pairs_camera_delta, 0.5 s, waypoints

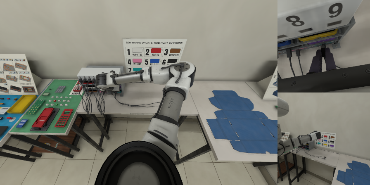R -176 -13 725, 1 19 98, 100 1 -1, 11. Base. Head 0 49. Camera 615, 0 -66 -75

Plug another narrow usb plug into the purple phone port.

position x=+0 y=-6 z=+2 grip=-11 | head pan=-0.1 tilt=+0.0
